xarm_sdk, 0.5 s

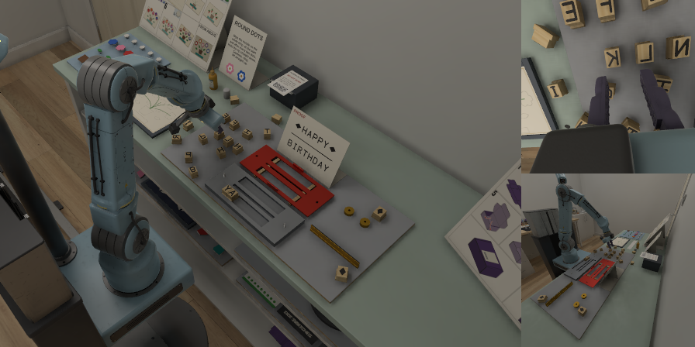R 467 142 78, 41 2 -91, 4 -100 0, 34. Camera -190 -774 1087, 46 49 -74, 73 -68 0
arm.set_servo_cartesian([466.6, 141.8, 77.7, -179.9, -24.4, 2.3])
arm.set_gripper_position(398)

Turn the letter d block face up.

arm.set_servo_cartesian([511.4, 230.0, 71.4, -180.0, -24.3, -30.4])
